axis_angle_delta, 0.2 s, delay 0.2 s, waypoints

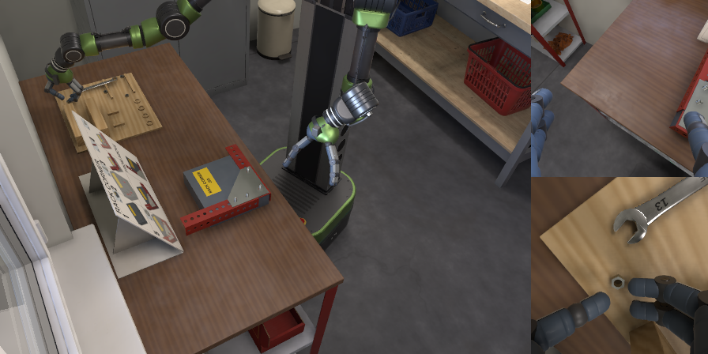R 655 -625 26, 0 0 -100, -63 77 0, 16, tips 0 -17 129, 12 16 131, -12 16 131. L 511 337 214, 62 16 -77, 12 -99 -11, 126, tips 0 75 145, 12 -74 147, -12 -74 147. Base. Camera 1349 797 1229, -54 -39 -74, -63 78 4

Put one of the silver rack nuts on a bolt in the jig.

right position: 0.0 0.0 -1.5; rotation: 0.99 -0.14 0.03 0.2; gripper: 1.6; thumb: 0.0 0.0 0.0; index: 0.0 0.1 -0.1; middle: 0.0 0.0 0.0
left position: 0.0 0.0 0.0; rotation: -0.87 -0.49 0.00 0.1
base: -0.1 0.0 0.0
